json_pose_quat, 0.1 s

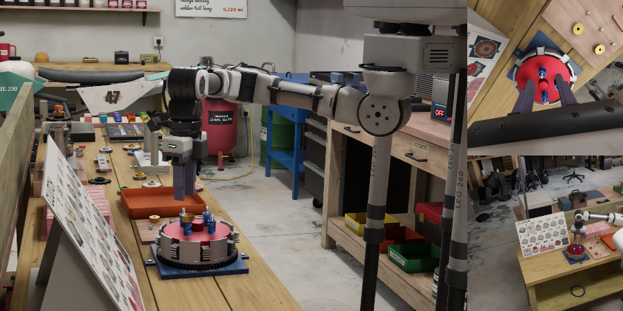R 733 -8 141, 0 0 -100, -75 -66 0, 37. Base. Camera 1221 1221 511, -43 -88 -22, -90 43 2
{"arm": {"position": [0.733, -0.008, 0.141], "rotation": [0.001, -0.912, 0.411, 0.000], "gripper": 0.037}, "base": [0.000, 0.000, 0.000]}

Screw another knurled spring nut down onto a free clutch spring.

{"arm": {"position": [0.721, -0.056, 0.122], "rotation": [0.001, -0.919, 0.395, 0.000]}}
